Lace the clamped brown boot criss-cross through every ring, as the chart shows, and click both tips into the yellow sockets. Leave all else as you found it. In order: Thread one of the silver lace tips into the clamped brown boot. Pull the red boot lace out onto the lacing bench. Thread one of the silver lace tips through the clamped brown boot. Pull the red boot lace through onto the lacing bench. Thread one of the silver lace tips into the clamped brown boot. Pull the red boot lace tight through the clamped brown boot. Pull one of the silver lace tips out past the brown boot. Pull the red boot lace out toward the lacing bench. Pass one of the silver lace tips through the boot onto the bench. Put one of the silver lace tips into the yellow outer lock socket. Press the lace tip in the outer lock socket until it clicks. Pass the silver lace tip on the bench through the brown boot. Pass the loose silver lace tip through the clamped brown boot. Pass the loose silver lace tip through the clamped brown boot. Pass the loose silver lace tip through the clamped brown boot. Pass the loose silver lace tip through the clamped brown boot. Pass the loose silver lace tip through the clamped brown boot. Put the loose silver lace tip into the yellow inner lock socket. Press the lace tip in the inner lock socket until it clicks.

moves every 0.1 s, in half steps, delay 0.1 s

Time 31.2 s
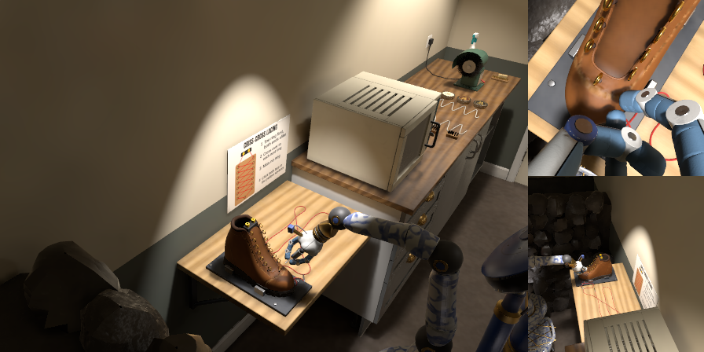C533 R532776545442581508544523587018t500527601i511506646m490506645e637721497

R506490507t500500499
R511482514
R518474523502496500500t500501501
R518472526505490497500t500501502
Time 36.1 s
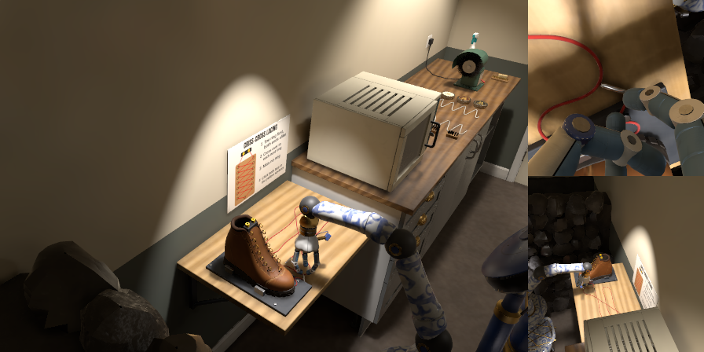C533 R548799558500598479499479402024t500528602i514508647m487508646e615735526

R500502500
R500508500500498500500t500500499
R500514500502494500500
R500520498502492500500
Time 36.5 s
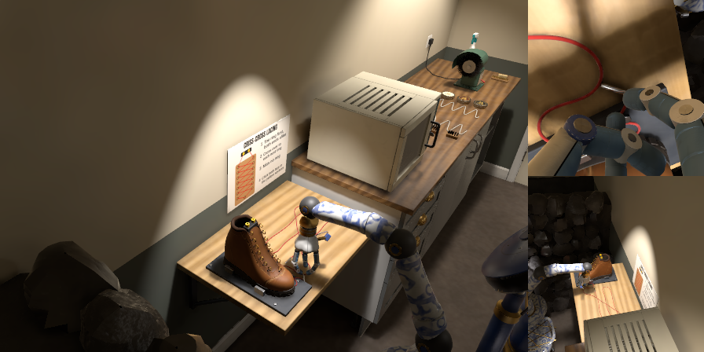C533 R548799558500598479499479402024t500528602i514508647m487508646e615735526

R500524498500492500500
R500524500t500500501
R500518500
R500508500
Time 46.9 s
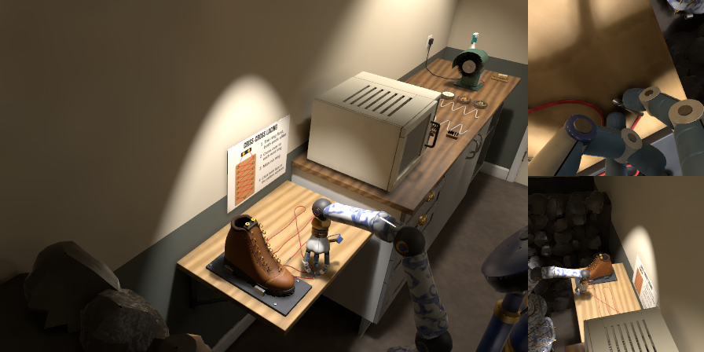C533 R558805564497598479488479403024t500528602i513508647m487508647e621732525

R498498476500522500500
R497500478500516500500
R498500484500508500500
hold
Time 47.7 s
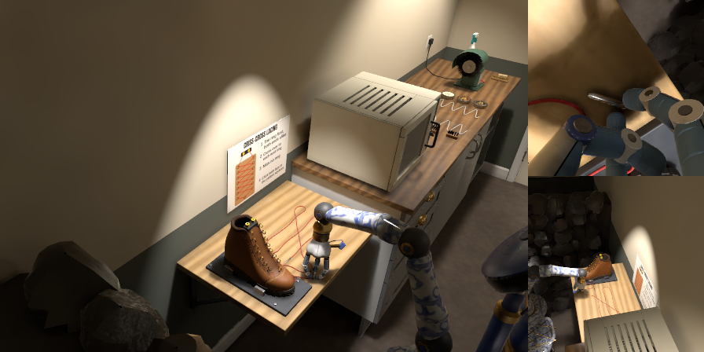C533 R558805559495598480476479405024t500529602i513508647m487508647e623730521

R500500500
R500502500
R500504500
R500504500
R500500500
Ri501499500m499500500
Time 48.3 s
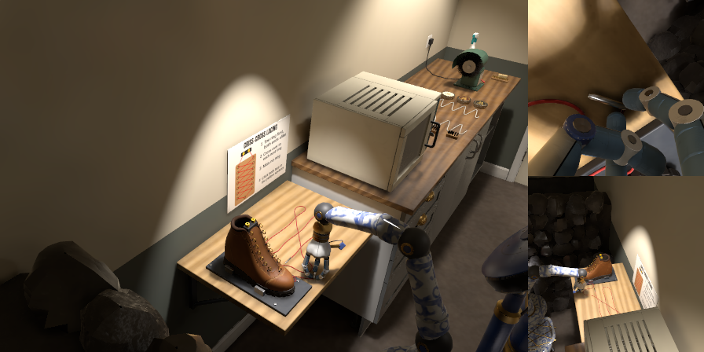C533 R558805559495598480476479405023t500528602i513508647m487508647e623730521

hold
Rm499499500
hold
hold
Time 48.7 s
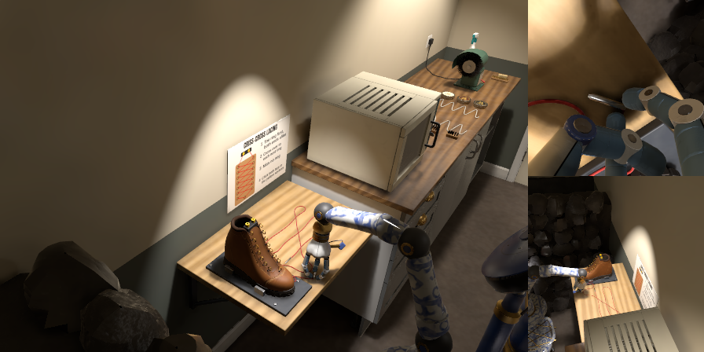C533 R558805559495598480476479405024t500529602i513507647m487508646e623730521

hold
Ri500501500m500501501
hold
Rm501501501
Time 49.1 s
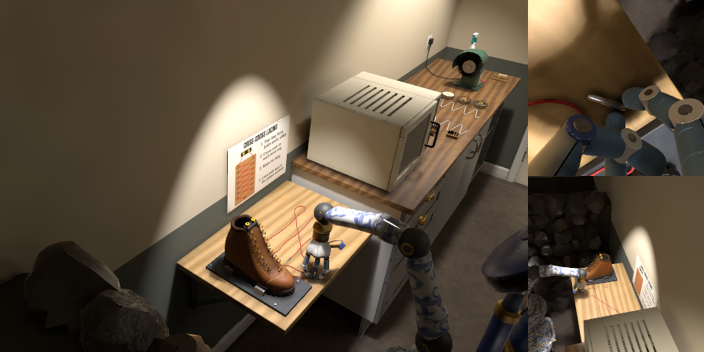C533 R558805559495598480476479405024t500528602i514508647m486507647e623730521

Ri494497500m506497500
Rm506498500
Ri494496499
Ri495497498m506497499
Rm506495498
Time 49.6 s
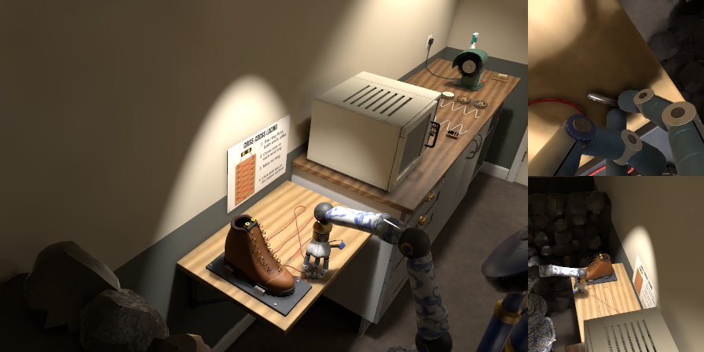C533 R558805559495598480476479405017t500529602i509505647m491506647e623730521

Rm507494497
Rt500499498m508493496
Ri496499499m508493494
Rt500499498i494499498m506495495
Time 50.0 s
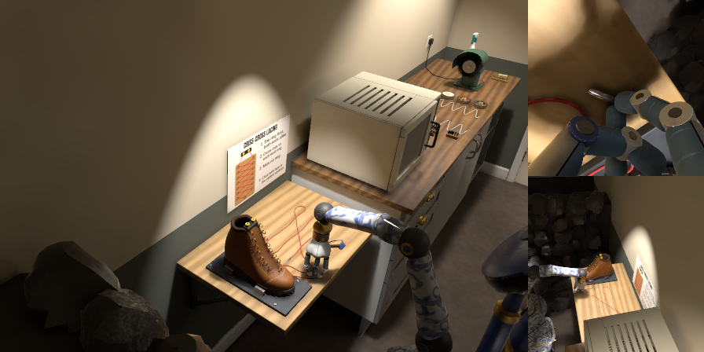C533 R558805559495598480476479405013t500528602i508503646m495503647e623730521

Rt500500498i491499498m503498497
Ri489500497m502503498
Ri488500496m502506499
Rt500500501i488500494m503509499
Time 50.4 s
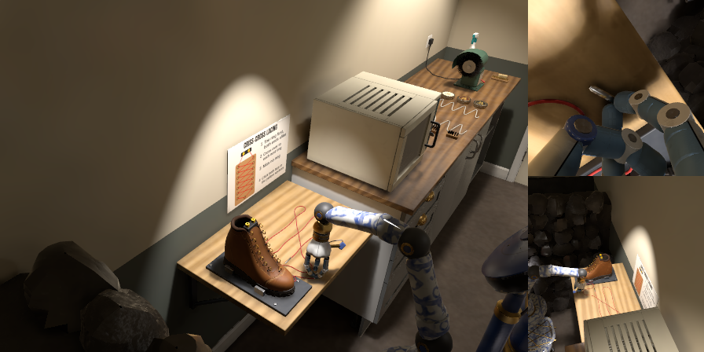C533 R558805559495598480476479405011t500528599i506503647m494500645e623730521

Ri492500495
hold
hold
R500494500
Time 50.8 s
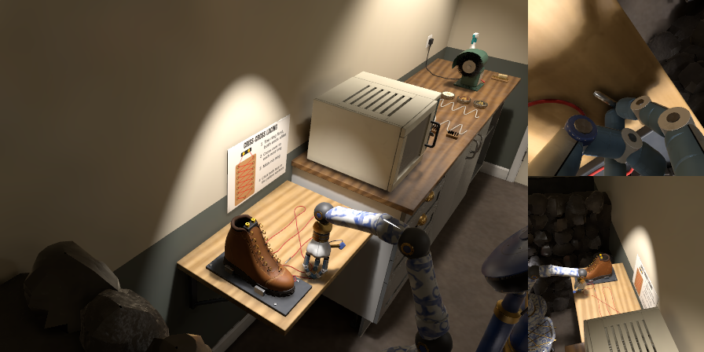C533 R558805559495598480476479405015t500528600i503507646m490505646e623730521

R500486500
R496472499
R489460498
R487450497
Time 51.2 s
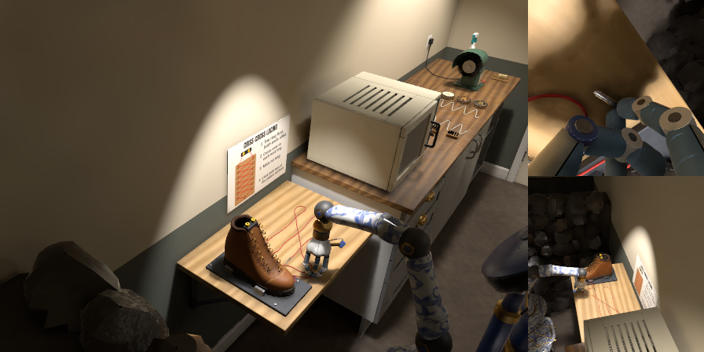C533 R557802559495598480476479405016t500528600i503508646m490506646e623729521

R487448497
R489456498500502500500
R492468500
R496484499500500500500
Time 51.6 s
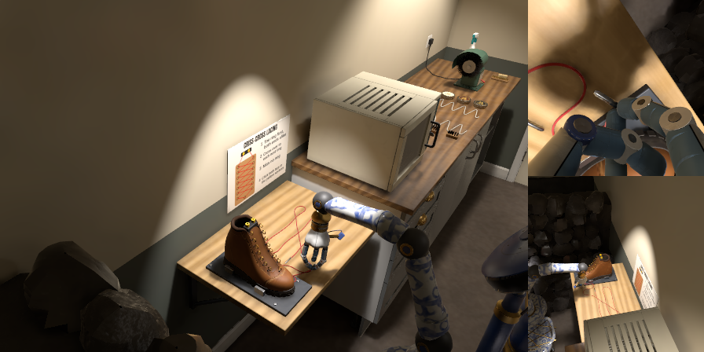C533 R555792559495598480475480405016t500528600i503508646m490506646e622730521

R498494499
hold
hold
R500486502
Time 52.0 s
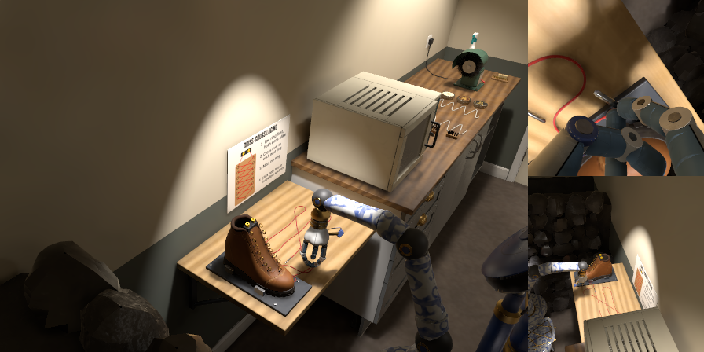C533 R554790558495598480475480405016t500528600i503508646m490506646e621730521

R500472502
R500456500500506500500
R498448499502514500500
R495454497503530497500
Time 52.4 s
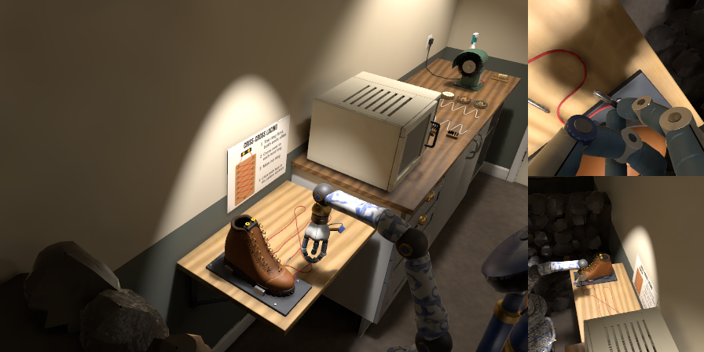C533 R554783559494598481473480406016t500528600i503508646m490506646e621730521

R493466496503546497500
R490470494503566497500
R488468493503582497500
R486464491504592499500
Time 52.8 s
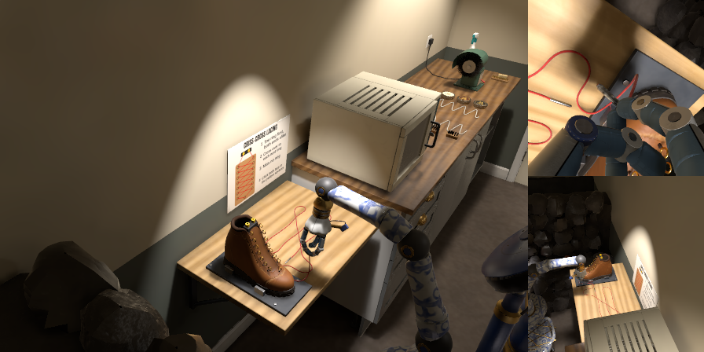C533 R552776558490599486439483422016t500528600i503507645m490507647e621729518

R484462491502596501500
R485462489501600504500t500499498i503498501m504494499
R484464491499598506500
R490476494499564506500t500500499
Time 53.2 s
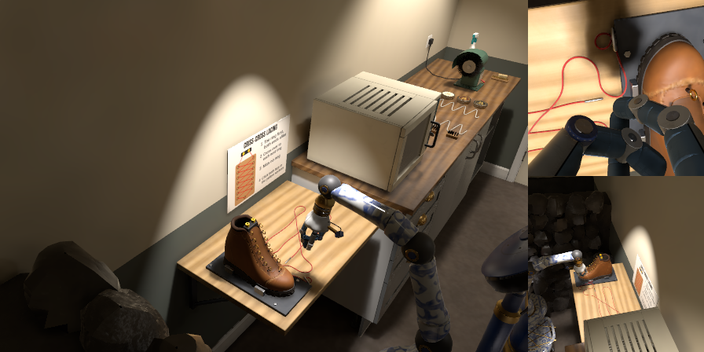C533 R549768556483598497404482479014t500527599i504504645m491508647e623726512

hold
Rt500501501
R500500500500500500500t500500502
R500502500501496498500t500500502
R502508501503488497500
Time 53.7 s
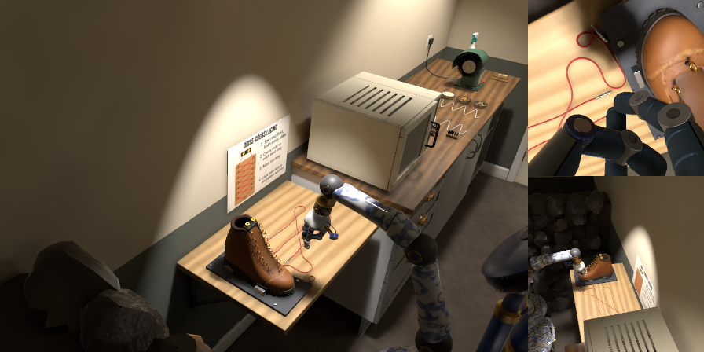C533 R548766556480598500402480498013t500528600i506503646m493504647e624726510

R505520505506472492500t500500498
R510532506507458488500
R510544508510440483500
R514554509511426479500
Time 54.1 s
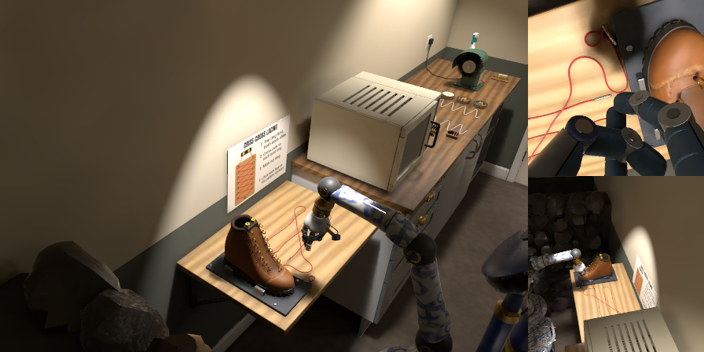C533 R549770557485599501403486480013t500528599i506503646m493504647e623726511

R515556511511424477500
R515552511508428480500t500500501
R512550507504442483500
R509554504501458487500t500500502
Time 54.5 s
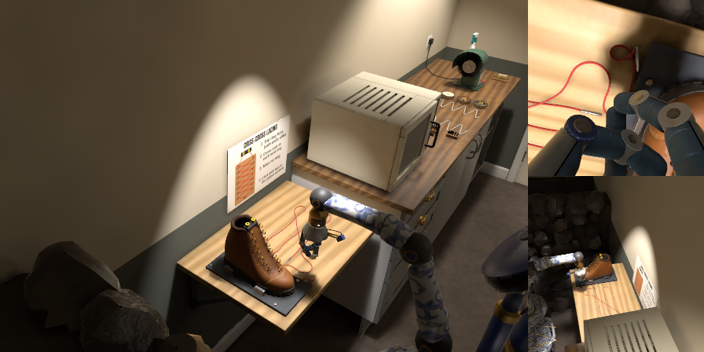C533 R552781559498600504426502433013t500528599i506503646m493504647e621727512

R503558503500476492500
R502560501501488496500
R500552500t500500499
R502540500t500500498
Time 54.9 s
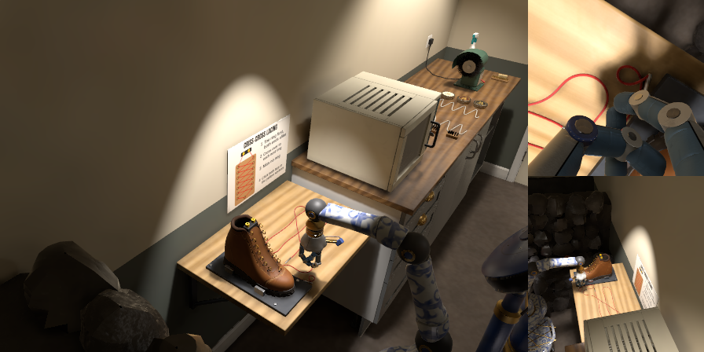C533 R554793560504600505442507419013t500528601i506503646m493504647e620728514

R502522500
R500508500
hold
Rt500500501
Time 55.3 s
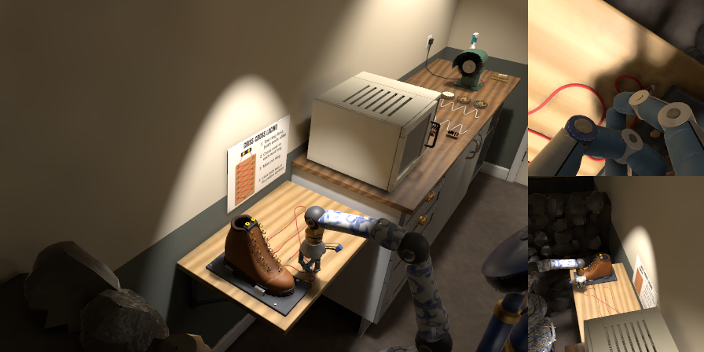C533 R554799559504600506442507419013t500528599i507503646m493504647e620728514

Ri504503501m496502500
Rt500500502i505504501m495503500
Ri505504500m495503500
Ri505503500m496502500
Rt500500498i503502500
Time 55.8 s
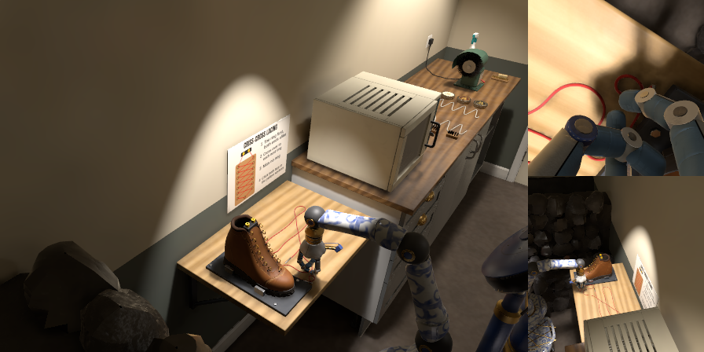C533 R554799560504600506442507419020t500528601i511506646m489507646e620728514

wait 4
Rt500500501
hold
Rt500500502
hold
Rt500501502
R500508502t500501502
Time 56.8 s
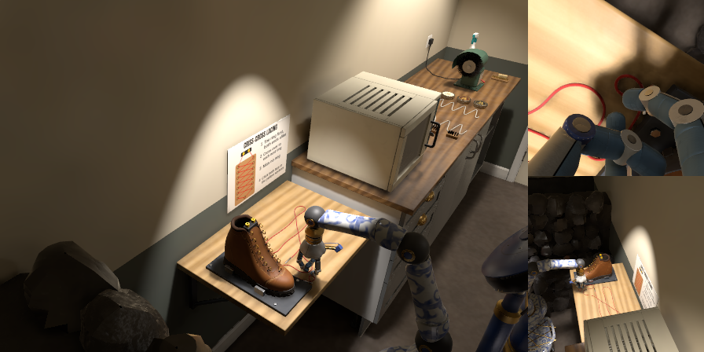C533 R554799560504600506442507419023t500528601i513508646m487507646e620728514

R500520502
R500524502t500500501
R502522501t500500499
R500514502
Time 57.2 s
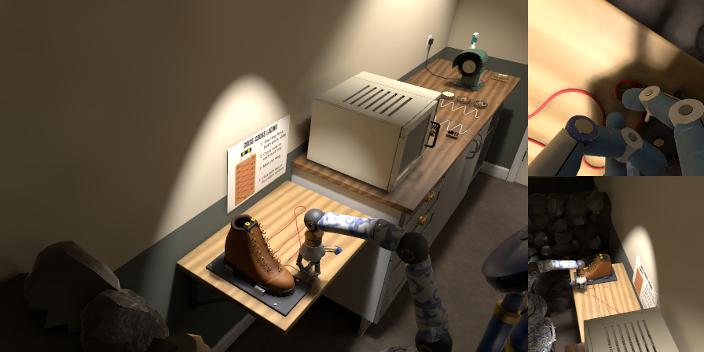C533 R554802560504600506442507419023t500529602i513508646m487507646e619728514

hold
R500500500
Rt500500501
hold
R500500500
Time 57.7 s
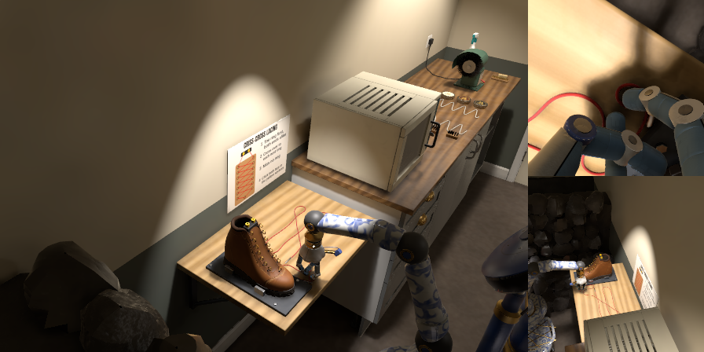C533 R554804560504600506442507419023t500529602i513508646m487507646e619728514

R500502500
R500504500
Rt500499499
R500502500
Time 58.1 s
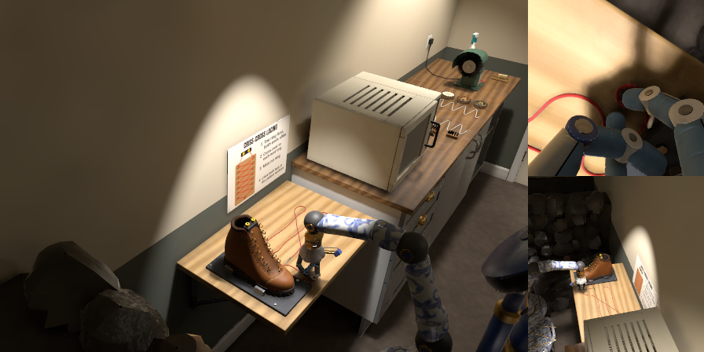C533 R554804560504600506442507419023t500529602i513508646m487507646e619728514

R500504500
Rt500500501
R500500500
Rm499501501
Ri501500501
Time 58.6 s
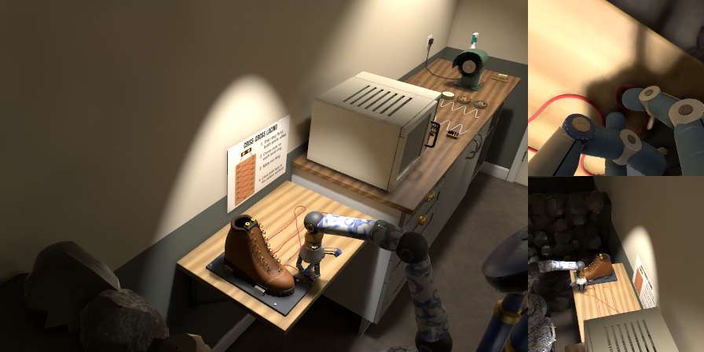C533 R554805560504600506442507419023t500528602i513508646m487507646e619728514

Rt500500499
Rm499502501
Rm498502501
Ri496498500m503499501
Rt500500501i495497500m505497500
hold
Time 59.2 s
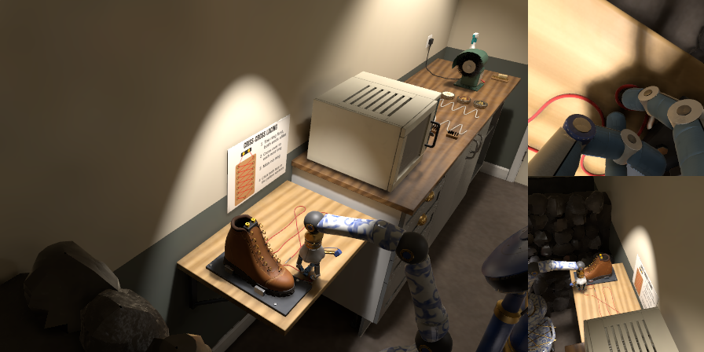C533 R554804560504600506442507419022t500528601i512507647m487507647e619728514

hold
Ri498499500
hold
Rt500500498i499499501m501500501
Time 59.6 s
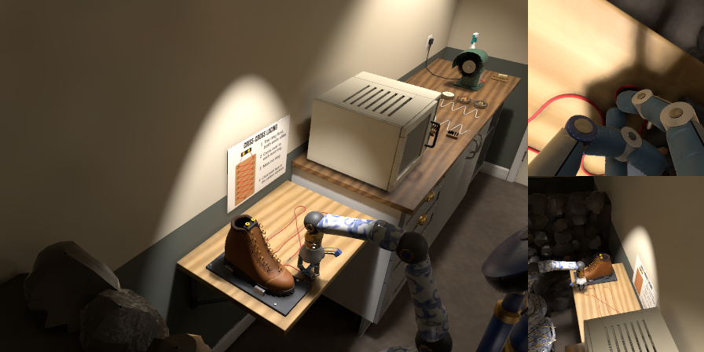C533 R554805560504600506442507419015t500528603i508505647m492505647e619728514

R500500500t500499497i498499500m503499500
hold
hold
Ri499500500
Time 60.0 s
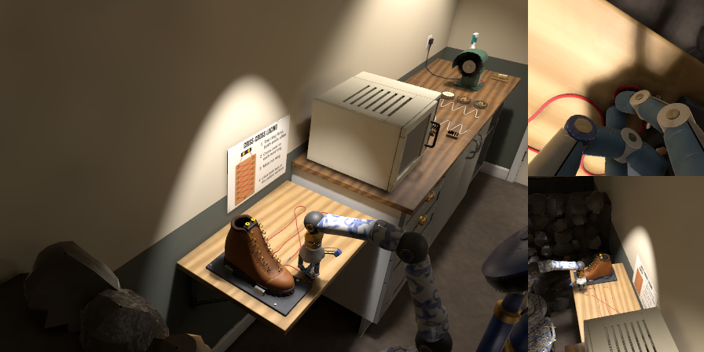C533 R554805560504600506442507419013t500527600i507504647m493504647e619728514

Rm501500500
Rt500501501i492495495m508496495
hold
Rt500501502i492496495
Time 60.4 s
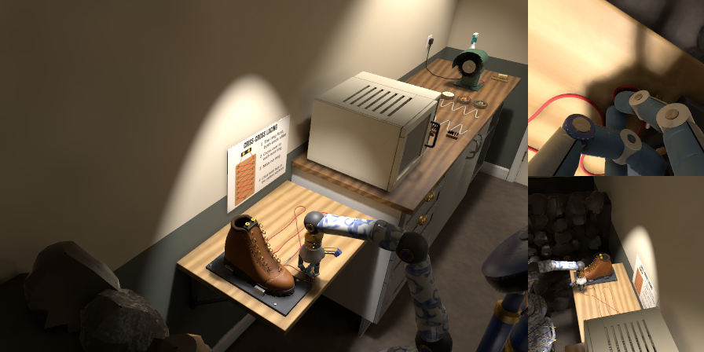C533 R554805560504600506442507419011t500528600i506502647m494503647e619728514

hold
Rt500499498
Rt500499498
Rt500499498
Rt500500499
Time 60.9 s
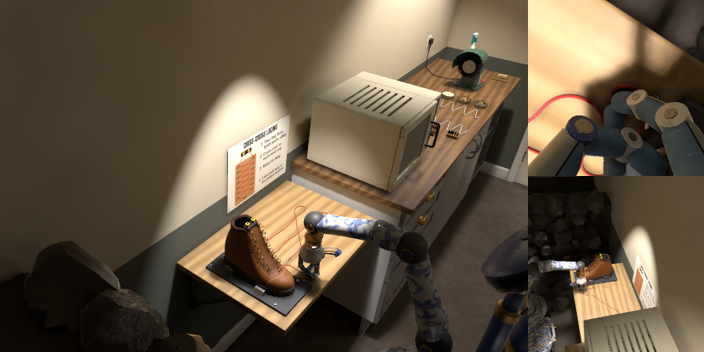C533 R554805560504600506442507419010t500527599i506501646m494501646e619728514

hold
hold
R503496503t500500501
R506492509t500500502
R511490512
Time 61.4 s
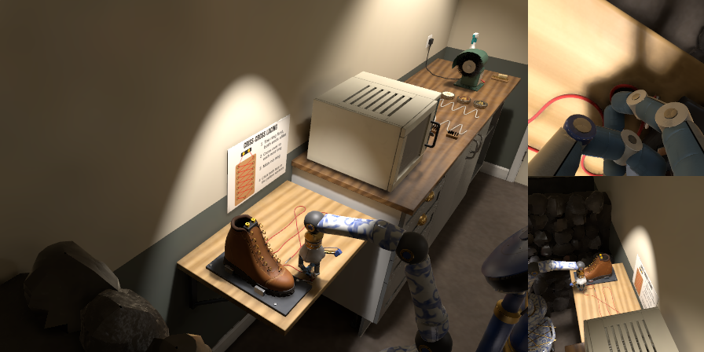C533 R554804560504600506442507419010t500528599i506501646m494501646e619728514

R516488515
R516486515t500500498
R513488513
R508492506
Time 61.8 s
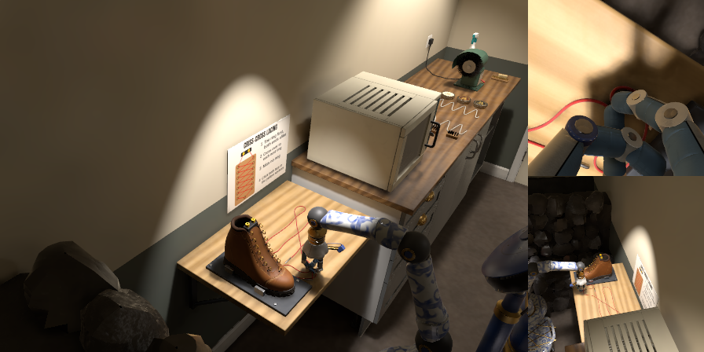C533 R557802563504600506442507419010t500527600i506501646m494501646e621728515

hold
R500500500
Rt500500501
R500500502
R506492507t500500502
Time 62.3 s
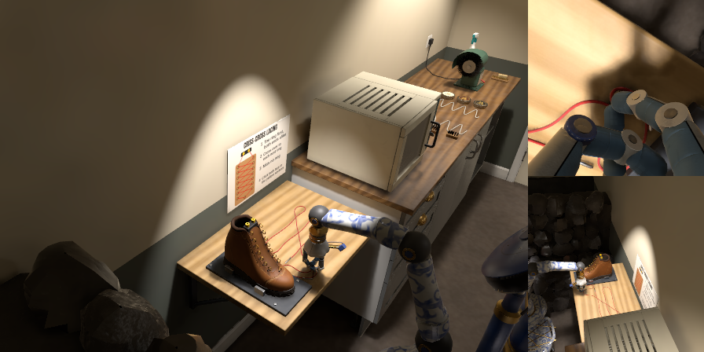C533 R558801564504600506442507419010t500528598i506501646m494501646e621728515

R512482516t500500502
R520472524
R526466533t500500498
R529464536500496500500
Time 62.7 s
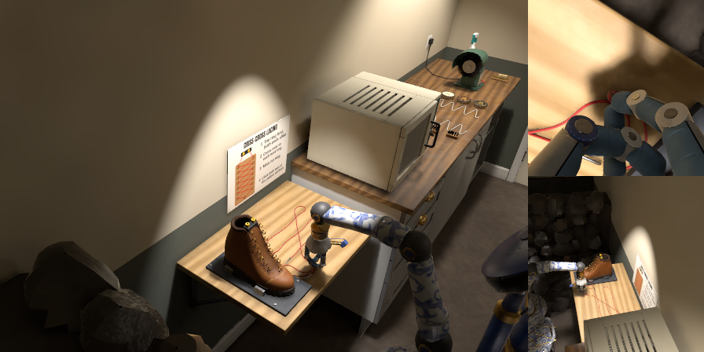C533 R560798567504600506442507419010t500528601i506501646m494501646e622728515

R529466536498492500500
R529470538498480499500
R530474540498464499500
R530480542496448499500t500500501
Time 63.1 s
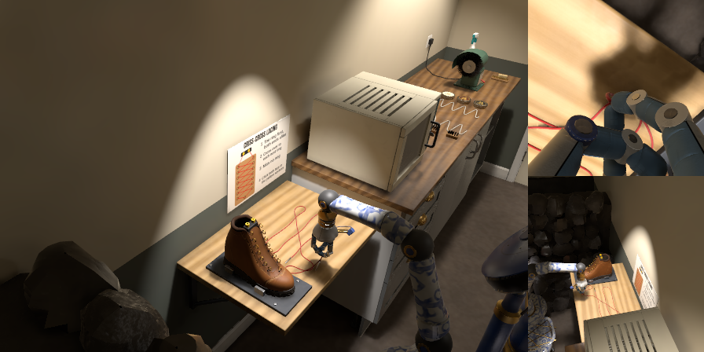C533 R566791575504600505448506415010t500528598i506501646m494501646e624728517

R532484542494440499500
R533486544494434501500t500500502
R532484542494432501500t500500502
R530486540494436501500
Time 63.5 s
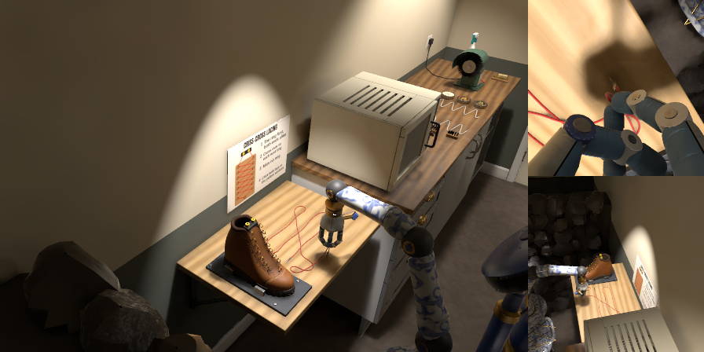C533 R572787583502600503486503401010t500528599i506501646m494501646e626729522

R525488535496446501500t500500498
R518492525498460500500
R511494514498474500500
R506498507
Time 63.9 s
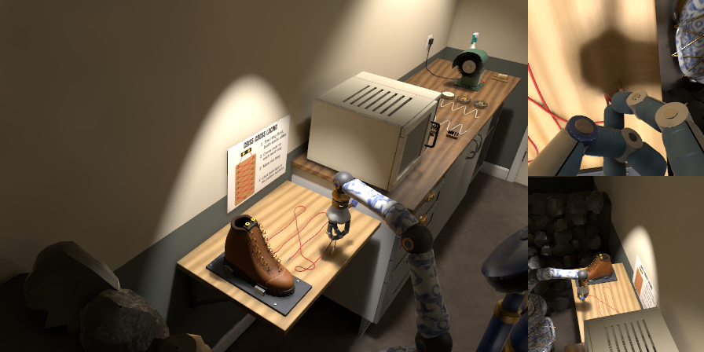C533 R577785591500600500525500403010t500528599i506501646m494501646e627731527

hold
R500500500500508500500t500500501
R500500500500518500500
R500500500502534500500t500500502
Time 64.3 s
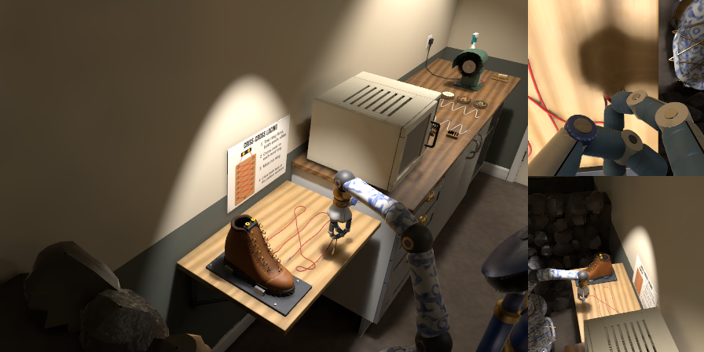C533 R578784592500600499528499404010t500528598i506501646m494501646e627731528

R498500500502550500500t500500502
R500500500500562500500
R500502500500568500500t500500498
R500502500502570500500
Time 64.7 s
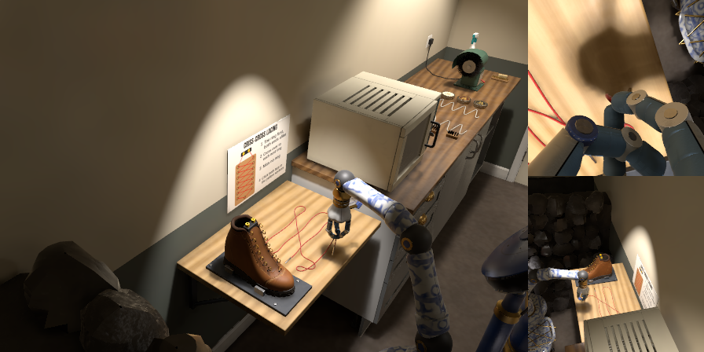C533 R578785592500600500496500400010t500528601i506501646m494501646e626731528

R500500500502570500500
R500500500500572502500
R500502500500572502500
R500502500500570500500t500500501
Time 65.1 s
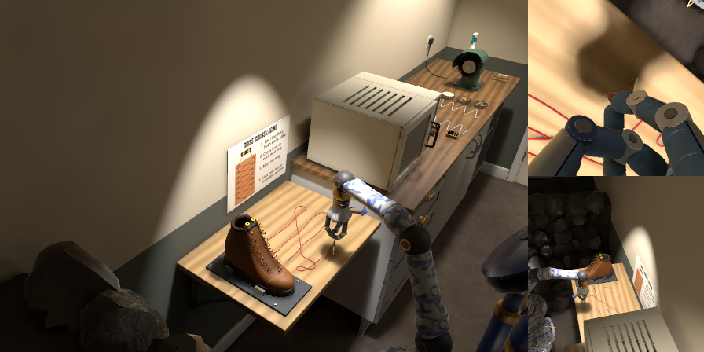C533 R578785592500600500447500415010t500528598i506501646m494501646e625731526

R500502498500570500500
R500502500500572500500t500500502
R500500500500572500500t500500502
R500500500500570500500
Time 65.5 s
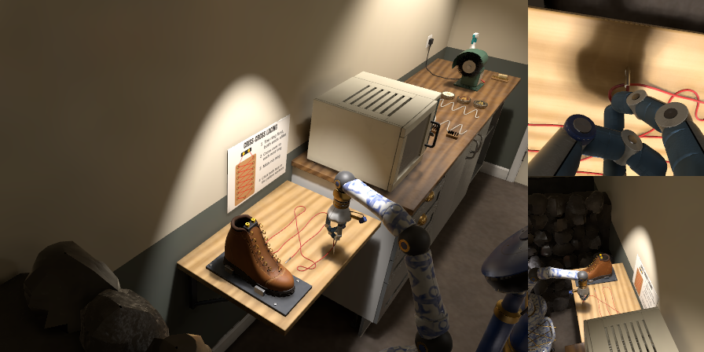C533 R578785592500600500412500452010t500528599i506501646m494501646e624731525

R500502500500570500500t500500498
R500502500500570500500
R500502500502572500500
R500502498502572500500
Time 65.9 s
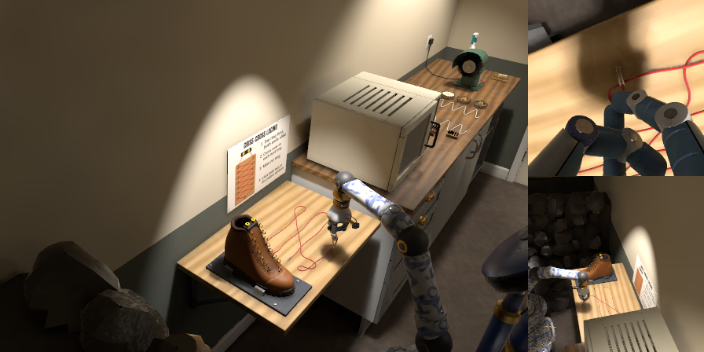C533 R578786592500600500400500500010t500528599i506501646m494501646e623731525

R500500500500570500500
R500500500500570500500t500500501
R500502500500570500500
R498502500500572500500t500500502
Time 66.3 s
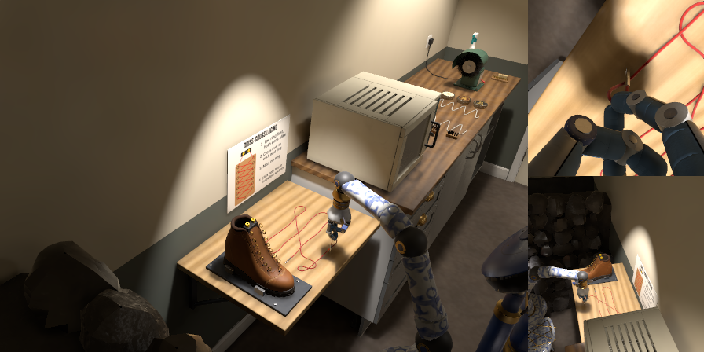C533 R578786592500600500413500550010t500528598i506501646m494501646e622731524

R500502502500572500500t500500502
R500502500502570500500
R500502498502570500500t500500498
R500500500500572500500
